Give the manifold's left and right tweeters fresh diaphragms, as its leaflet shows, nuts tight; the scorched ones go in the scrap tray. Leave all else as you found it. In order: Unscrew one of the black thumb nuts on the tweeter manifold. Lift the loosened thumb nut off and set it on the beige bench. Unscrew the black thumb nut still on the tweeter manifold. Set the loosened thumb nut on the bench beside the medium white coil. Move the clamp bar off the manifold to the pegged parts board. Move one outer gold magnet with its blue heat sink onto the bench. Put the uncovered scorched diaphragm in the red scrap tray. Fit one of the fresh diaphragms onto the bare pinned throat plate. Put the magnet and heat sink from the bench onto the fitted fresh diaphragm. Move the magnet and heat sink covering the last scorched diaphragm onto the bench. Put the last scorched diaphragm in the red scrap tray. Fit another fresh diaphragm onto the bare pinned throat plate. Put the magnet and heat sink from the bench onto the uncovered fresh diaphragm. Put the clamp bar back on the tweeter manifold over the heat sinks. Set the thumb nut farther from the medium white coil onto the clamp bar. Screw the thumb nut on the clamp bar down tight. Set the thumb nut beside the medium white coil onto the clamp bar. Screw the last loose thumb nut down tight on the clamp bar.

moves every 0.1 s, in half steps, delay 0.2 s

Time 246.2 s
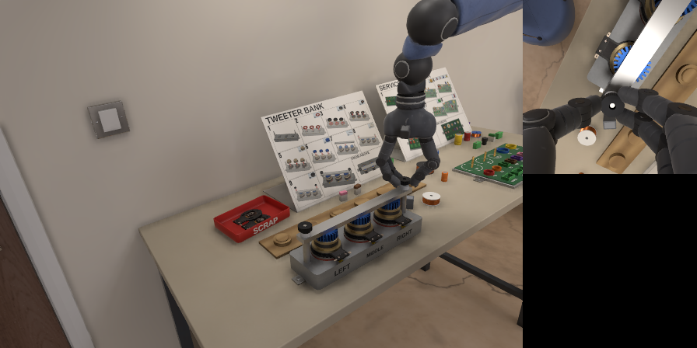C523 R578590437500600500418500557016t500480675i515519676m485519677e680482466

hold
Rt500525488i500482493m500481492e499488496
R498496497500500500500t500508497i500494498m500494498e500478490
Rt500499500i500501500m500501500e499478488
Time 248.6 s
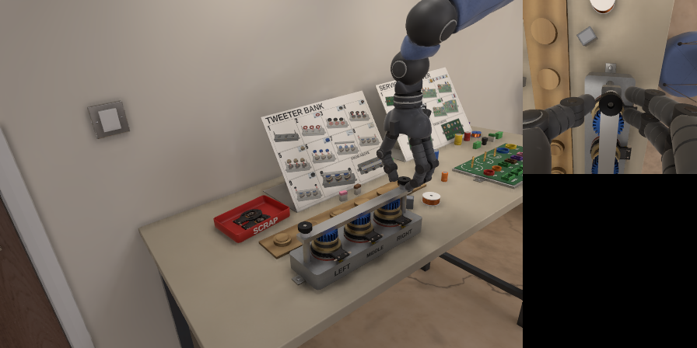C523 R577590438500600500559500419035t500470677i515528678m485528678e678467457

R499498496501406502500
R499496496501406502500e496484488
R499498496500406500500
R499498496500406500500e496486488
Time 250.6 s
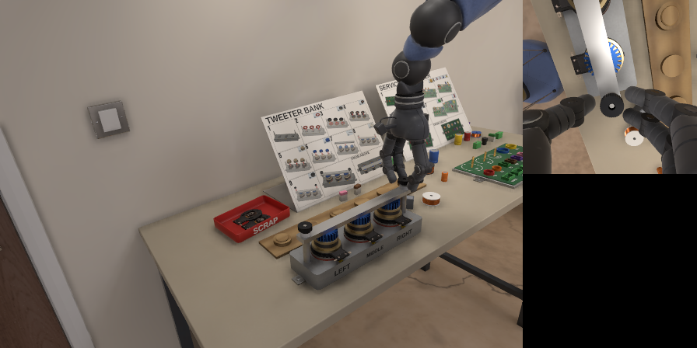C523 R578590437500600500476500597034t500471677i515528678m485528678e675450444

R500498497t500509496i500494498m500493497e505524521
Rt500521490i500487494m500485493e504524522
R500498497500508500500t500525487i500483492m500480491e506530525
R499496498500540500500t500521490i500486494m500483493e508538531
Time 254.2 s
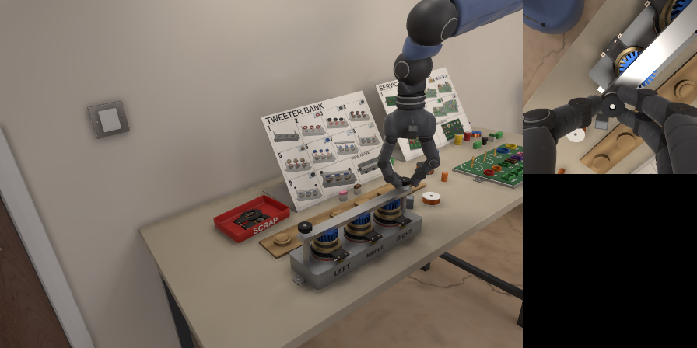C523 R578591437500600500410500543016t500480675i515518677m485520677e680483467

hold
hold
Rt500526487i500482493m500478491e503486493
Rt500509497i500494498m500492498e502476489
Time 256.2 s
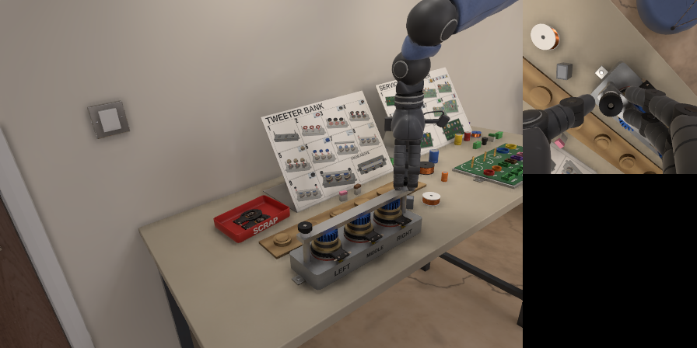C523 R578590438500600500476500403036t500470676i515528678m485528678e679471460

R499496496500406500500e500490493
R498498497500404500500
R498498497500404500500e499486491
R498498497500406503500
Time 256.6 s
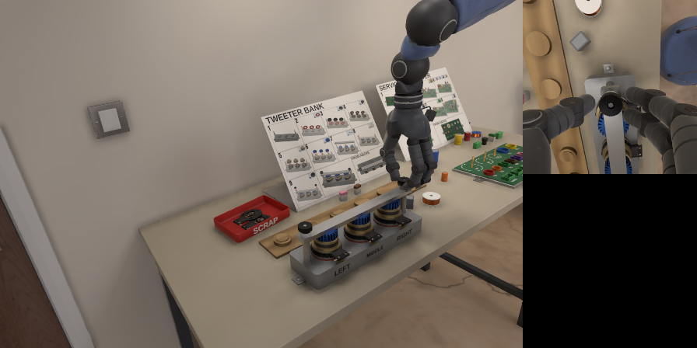C523 R577590438500600500553500415036t500470676i515528678m485528678e679468458

R499496496500406503500e500484490
R499496496500406500500
R499496496500404500500
R499498496500404500500e497486490
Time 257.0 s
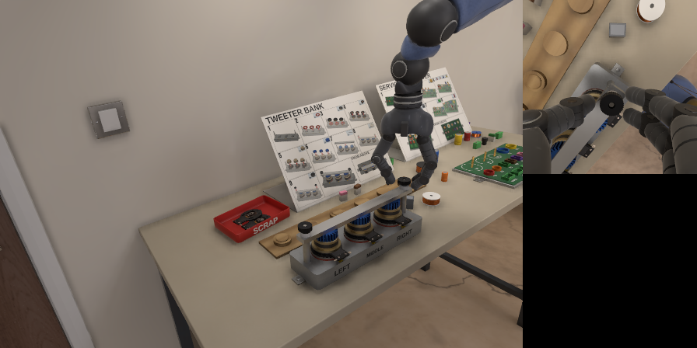C523 R577590438500600500593500463036t500470676i515528678m485528678e678465456

R502498496501406502500
R501496494500406500500e498482487
R501496494500404500500
R501498494500404500500e498482487
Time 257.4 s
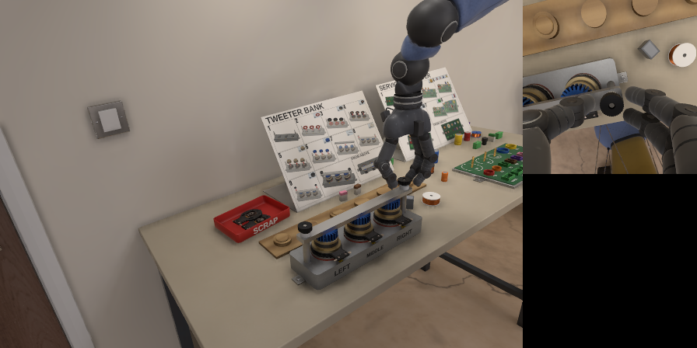C523 R577590437500600500590500543036t500470676i515528678m485528678e677460452

R502498496498404501500
R500498497500406500500e496484488
R500496497500406500500
R502496496500406500500e497482485
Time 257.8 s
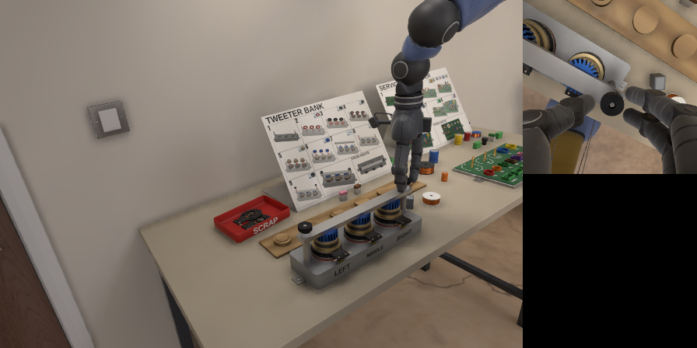C523 R577590437500600500538500592036t500470676i515528678m485528678e676455449

R502498496498406501500
R502498499500430500500
R499496498500468500500
hold
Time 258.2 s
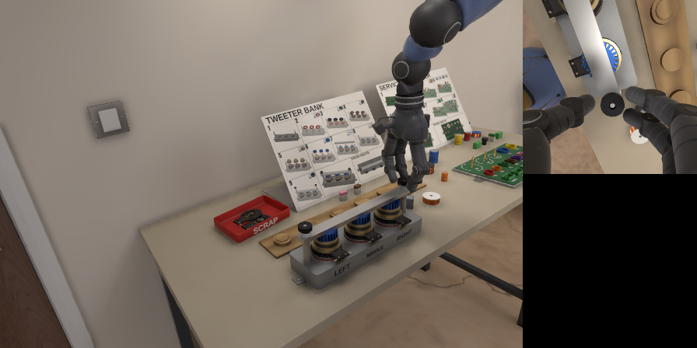C523 R578590437501600500474500597036t500470676i515528678m485528678e675452446

R500498497
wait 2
Rt500505500i500495500m500495500
Rt500511500i500488500m500488500e505516514
Rt500511500e508524521
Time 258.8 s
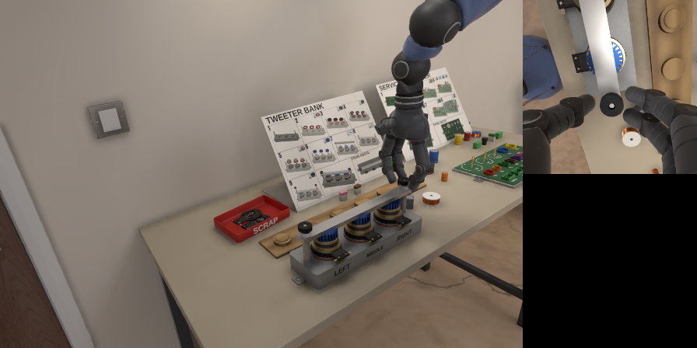C523 R578590437501600500471500596036t500470676i515528678m485528678e675452446

Rt500504499i500497499m500497499e508522521
Rt500514493i500489495m500489495
R499498496500508500500t500528485i500479490m500479490
R499496496500542500500t500535481i500473488m500473488
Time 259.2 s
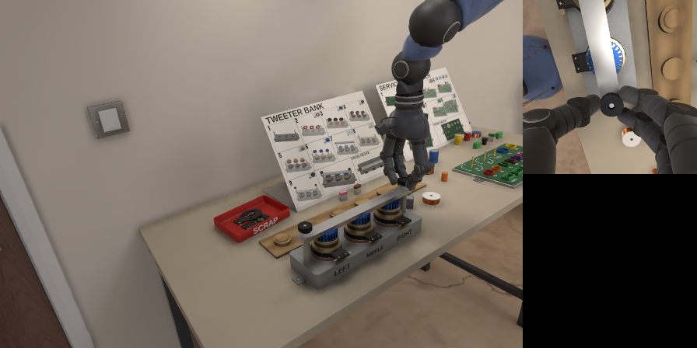C523 R578590437500600500471500596021t500477677i515521678m485521678e676455449

R499496498502576499500m500473488
R499496498502592499500t500534481i500473488m500471487e503520518
R499494498500596500500
R500496497500596500500
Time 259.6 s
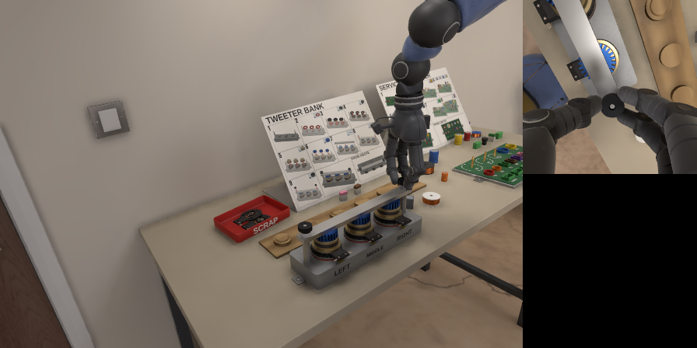C523 R577591437501600500510500599016t500480675i515518677m485520677e677458451

R500496497500596500500e504520516
R500496497502596499500
R500496497502594499500
R502494496500594500500e506524515
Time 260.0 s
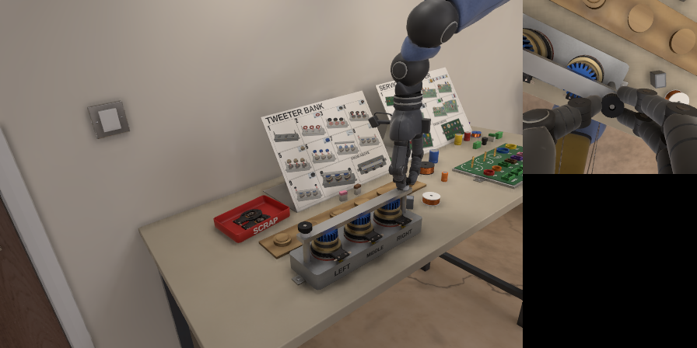C523 R577591437500600500568500573016t500480675i515518677m485519677e677462454

R502494496500596500500
R502496496500596500500e505522514
R502496496500596500500
R502494496500596500500
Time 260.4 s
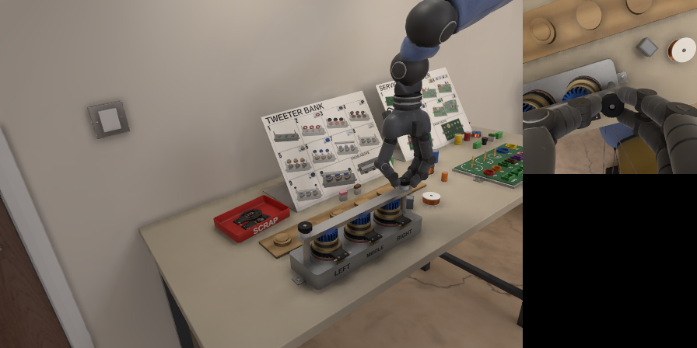C523 R577591438500600500600500510016t500480675i515518677m485519677e678466457

R502496496500596500500e504518512
R501496494500592500500
R501494494502590499500e500516510
R501496494499590498500e498502501
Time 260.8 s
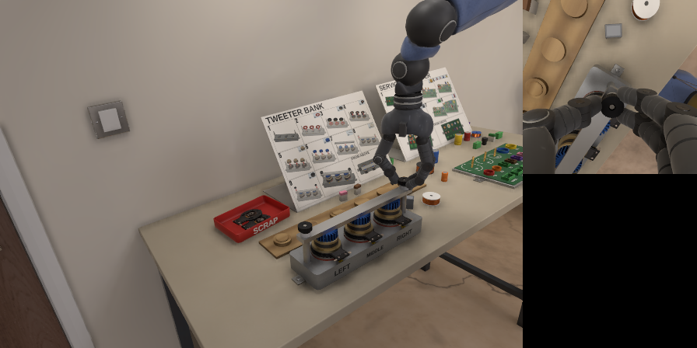C523 R577591438499600500580500441016t500480675i515518677m485519677e679470460

R501496494500592500500
R501494494500594500500e503514508
R501496494500594500500
R500496493500594500500e500518510
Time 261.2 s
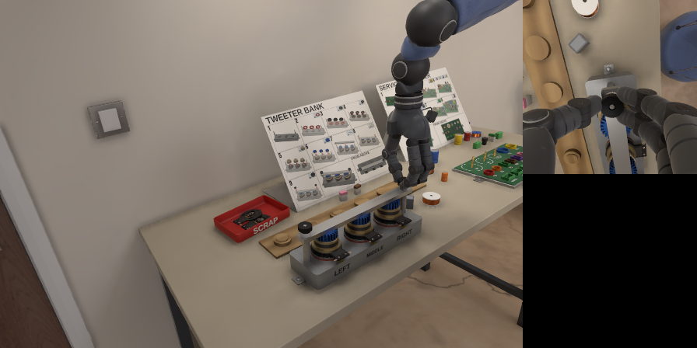C523 R578591438500600500515500401016t500480675i515517677m485519677e680472461

R498496494502596499500
R498496494502596499500
R498494494500596500500e504518509
R498496494500596500500
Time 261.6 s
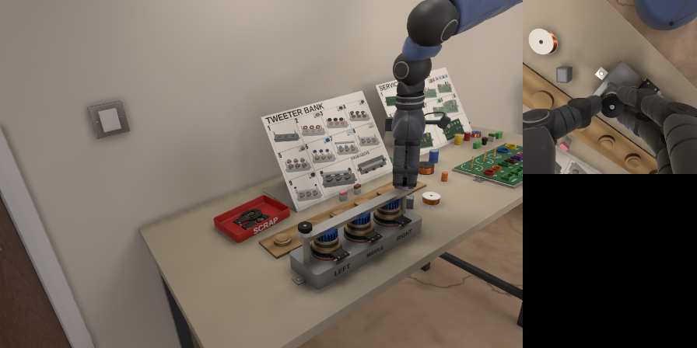C523 R578591438500600500453500412016t500480675i515517677m485519677e680475463

R498496494500594500500e501516509
R498494497500594500500
R498496497500596500500e500516507
R498496497500596500500
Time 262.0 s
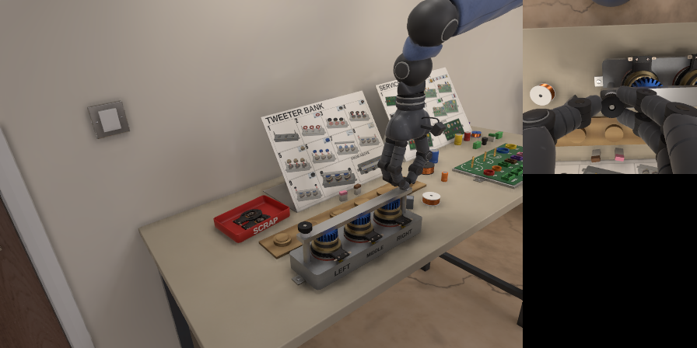C523 R578591438500600500404500474016t500480675i515517677m485519677e680479465

R498494497500596500500e499516508
R498496497500596500500
R498496497502570499500
R499494498500530500500i500476489
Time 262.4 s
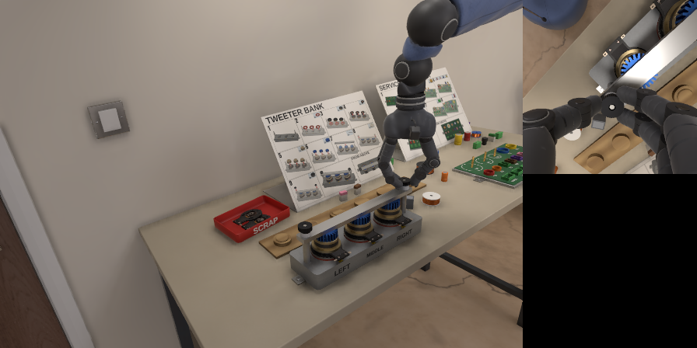C523 R578591437500600500407500537016t500480675i515517677m485519677e680481466

R499496498500506500500
hold
Rt500533483i500477490m500473488
R499494498500500500500t500517493i500488496m500487495e501492494
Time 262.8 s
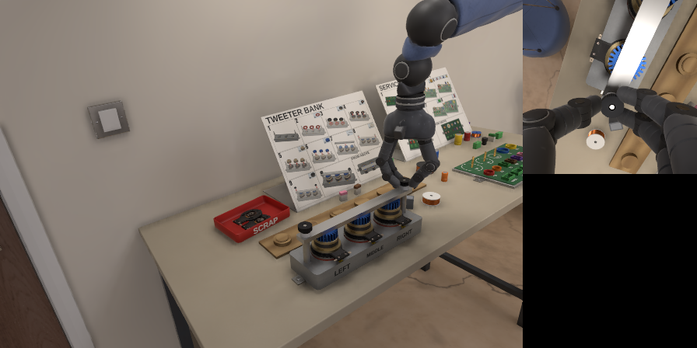C523 R578591437500600500423500564016t500480675i515517677m485519677e680483467

Rt500499500i500500501m500500501e503482490
Rt500499500i500501500m500501500e500480490
Rt500498500i500502500m500503500e500480490
R502498499500474500500t500498499i500503499m500503499
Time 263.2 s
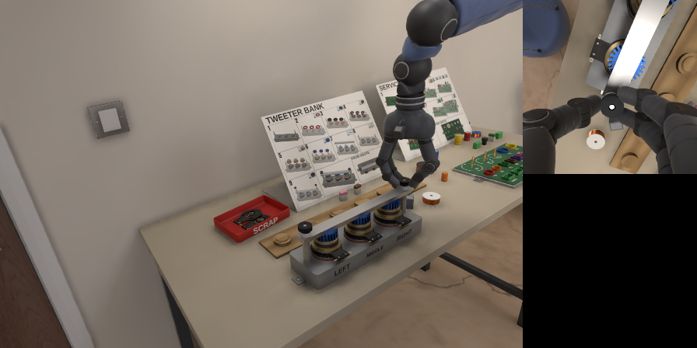C523 R578591437500600500424500564019t500478676i515519678m485521678e680479465

R502498499500434500500t500495500i500507500m500506500e503488493
R502498499500410500500t500493500i500509500m500506500
R500496497500404500500t500495501i500507501m500504501e501486492
R499496498500404500500i500503501
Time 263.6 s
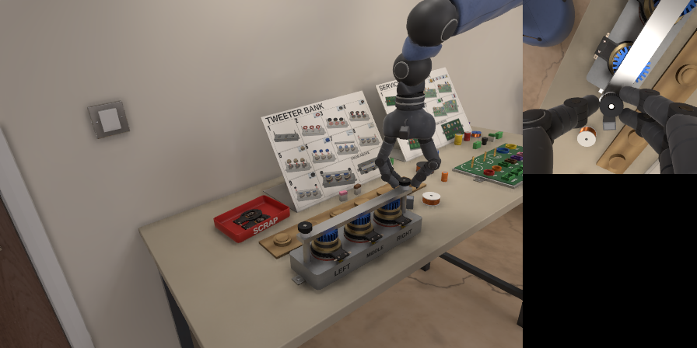C523 R578591438500600500407500536028t500474675i515524677m485525677e680476463

R499496498500406500500e500488493
R499498498500406500500
R499498498500406500500e500488493
R499498498500408500500
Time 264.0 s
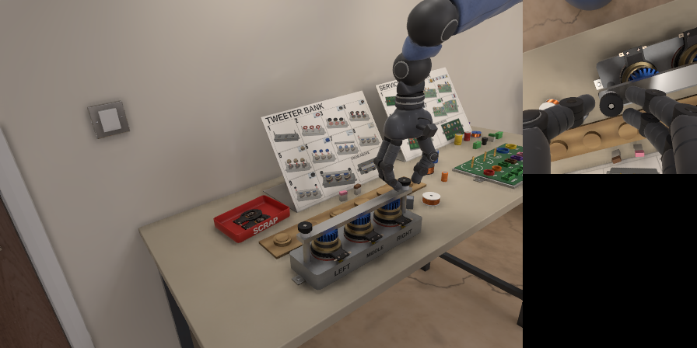C523 R578591438500600500404500474036t500470676i515529678m485528678e680473462

R499496498500410500500e502504503
R499496498500410500500m500501500
R499498498500406500500e500494497
R498496497501404502500
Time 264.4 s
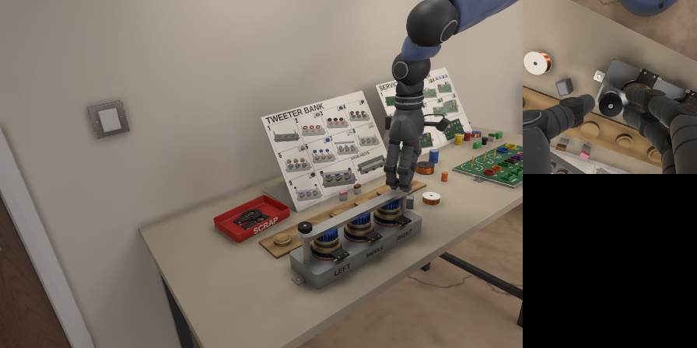C523 R578591438500600500451500413036t500470676i515528678m485528678e679471460

R499496496500406500500e500486493
R499498496500404500500
R496498495498404501500e497484490
R498498497500406500500
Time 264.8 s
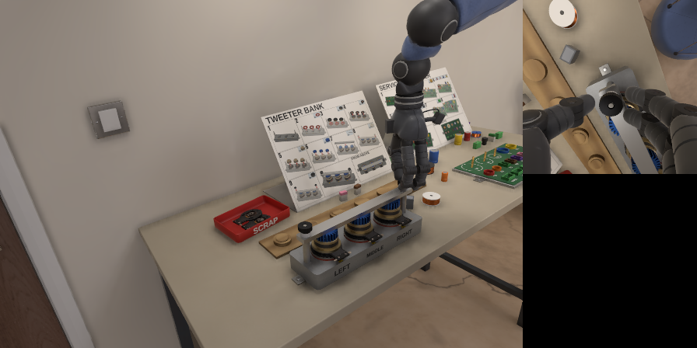C523 R578591438500600500512500401036t500470676i515528678m485529678e679469459

R498496497501404502500
R499498496500404500500e499486491
R500496497500404500500
R499496496500404500500e498482487
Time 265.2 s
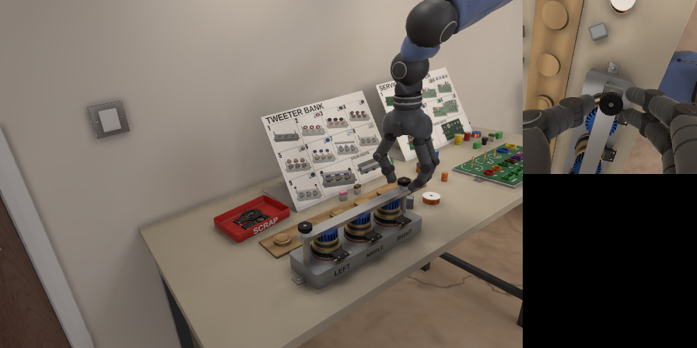C523 R577591438500600500582500442036t500470676i515528678m485529678e678464455

R501498494498404501500
R498498494498406501500e496484488
R500496497500406500500
R501496494501404502500
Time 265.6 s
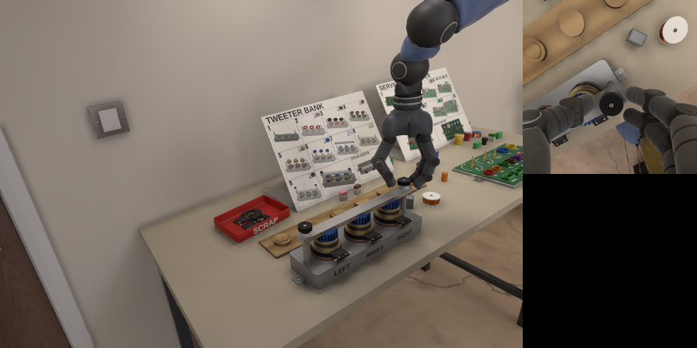C523 R577591437500600499599500512036t500470676i515528678m485529678e677459452

R501498494501404502500e498484487
R500496497500404500500
R500496497500404500500e494482485
R502498496498404501500
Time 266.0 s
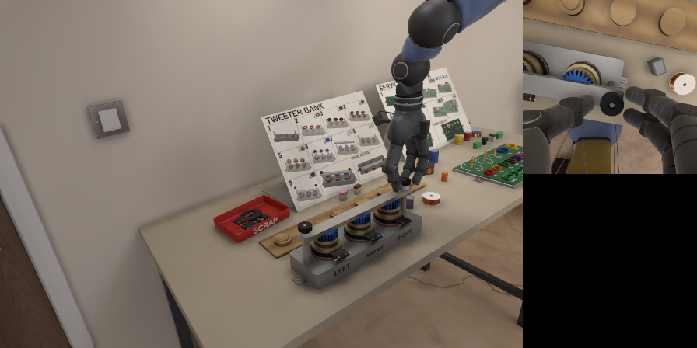C523 R577591437500600500573500569036t500470676i515528678m485529678e676456449

R502498496500406500500e496482484
R500496497500406500500
R500496497500416500500
R500496497500452500500
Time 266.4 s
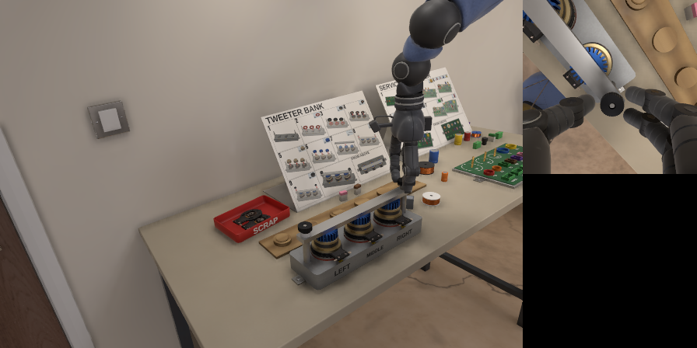C523 R577591437500600500508500600036t500470676i515528678m485529678e675451445

R502498499500486500500
hold
hold
R499496496t500505501i500494500m500494500
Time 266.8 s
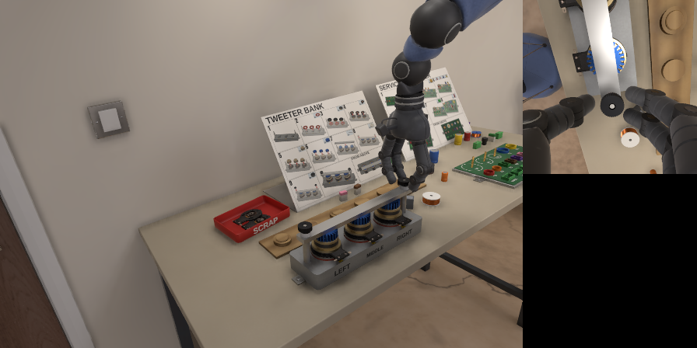C523 R578591437500600500469500595036t500470676i515528678m485529678e674449443

Rt500511501i500488500m500488500e505514514
Rt500512500i500488500m500488500e506522523
Rt500505498i500496499m500496499e508524524
Rt500514493i500488495m500489495e505524521
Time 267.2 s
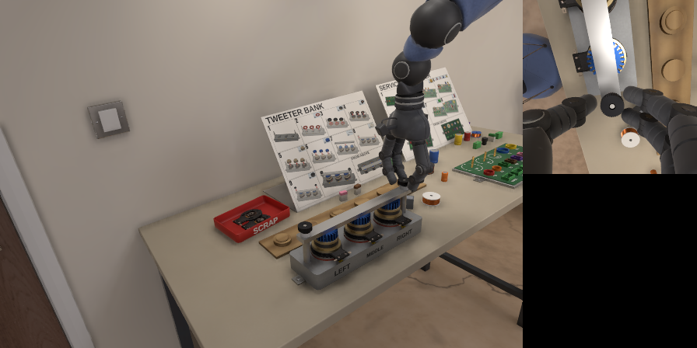C523 R578590437500600500470500595023t500477677i515522679m485522678e675451445

R499498496500508500500t500526487i500480491m500480491e505524521
R499496496500540500500t500532483i500474488m500474488
R498496497500576500500t500534481i500472487m500472487
R499496498502592499500t500535481i500471487m500470487
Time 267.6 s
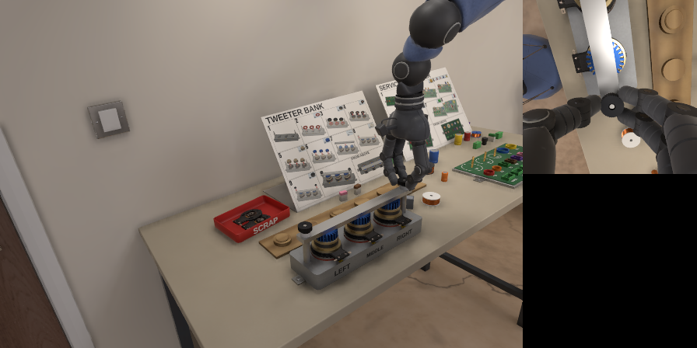C523 R578591437500600500476500597017t500480676i515519678m485520677e676456449

R499496498502594499500e503520515
R500496497500596500500
R500496497500596500500e506522518
R500496497500594500500
